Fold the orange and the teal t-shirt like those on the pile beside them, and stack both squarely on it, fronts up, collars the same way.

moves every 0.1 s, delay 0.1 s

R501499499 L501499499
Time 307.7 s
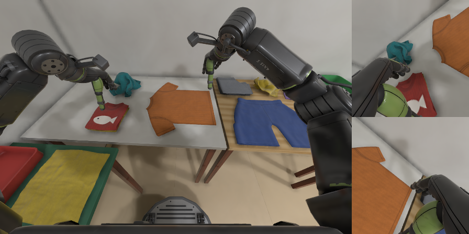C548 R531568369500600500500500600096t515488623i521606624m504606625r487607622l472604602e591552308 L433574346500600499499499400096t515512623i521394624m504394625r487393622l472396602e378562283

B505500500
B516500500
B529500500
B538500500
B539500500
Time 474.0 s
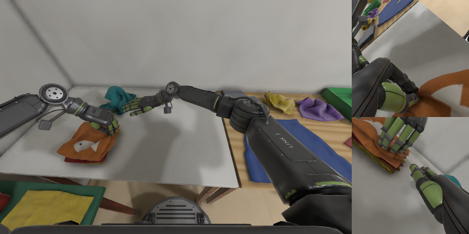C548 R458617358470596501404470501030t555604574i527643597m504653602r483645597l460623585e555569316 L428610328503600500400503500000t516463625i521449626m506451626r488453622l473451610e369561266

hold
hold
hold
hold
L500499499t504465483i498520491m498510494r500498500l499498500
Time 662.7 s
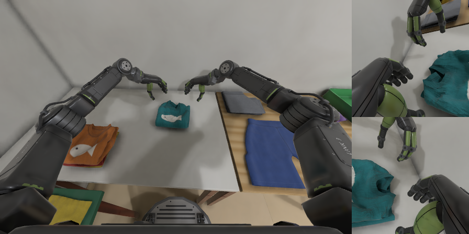C548 R520605385480598498420486559062t515508624i521585626m504585626r488586622l472588609e588562308 L475605387520598496418515445062t515492624i521415625m504415626r487414622l472412610e414571310

R498500487503488498500 L502499490504513502500
R496500488503487499500 L503501490504514502500
R495501488503488499500 L503502491503513501500
R495503489503488499500 L503503492503512501500
R495503490503488499500 L504503492503512501500
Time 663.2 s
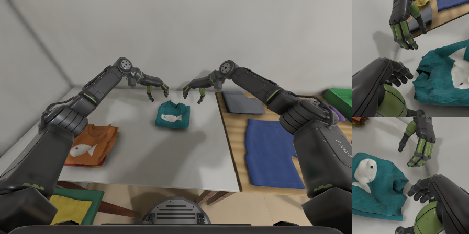C548 R519606379484599500408485537062t515508624i521585626m504585626r488586622l472588609e588564307 L476606382516599498406515469062t515492624i521415625m504415626r487414622l472412610e415571310

R496503493503489499500 L504503494503512501500
R496504495503490499500e493500503 L503504496503511501500
R496506496502493499500 L503505497502509501500
R497508497501495499500 L503507497502507500500
R498512498 L503511498501504500500
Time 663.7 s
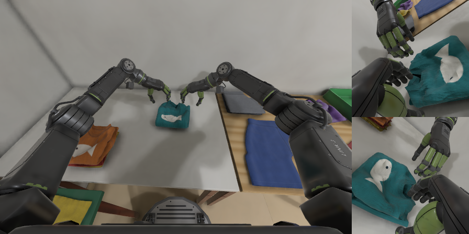C548 R517609376486599502403486518062t515508624i521585626m504585626r488586622l472588609e586565308 L477609380514599500401514490062t515492624i521415625m504415626r487414622l472412610e420571312

R498514499 L503515499
R498510499 L502510499
R499502499501500500500
hold
hold
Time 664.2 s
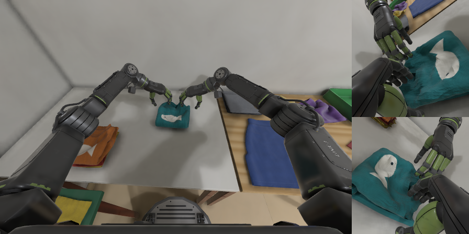C548 R516614375486599502402486516062t515508624i521585626m504585626r488586622l472588609e584568308 L479614380514599500401514494062t515492624i521415625m504415626r487414622l472412610e422573312

R500502499 L500502499
R500505499 L500505499
R500507499 L500508499e501500500
R500508499 L500509498
R500510499 L499510498
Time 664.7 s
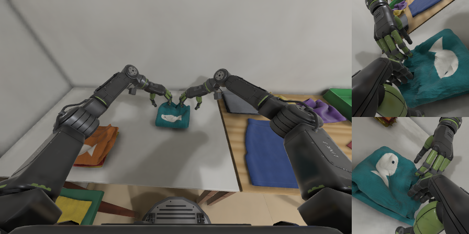C548 R516616375486599502402486516062t515508624i521585626m504585626r488586622l472588609e584569308 L479616380514599500401514494062t515492624i521415625m504415626r487414622l472412610e422574312

R500510499 L500510499
R500510499 L500511499
R500509499 L501510498
R500507499 L501508498
R500505499 L500505499
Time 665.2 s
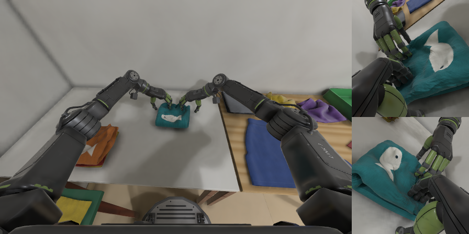C548 R516622376486599502402486516062t515508624i521585626m504585626r488586622l472588609e583572308 L479623380514599500401514494062t515492624i521415625m504415626r487414622l472412610e423576311

R500503499 L500503499
hold
Lm500500499
Rt499500501
Rt499507501i500496500m500495500r500495500l500495500 Lt500494500i500506500m500505499r500505500l500503500
R499501499 L501500499m500505500
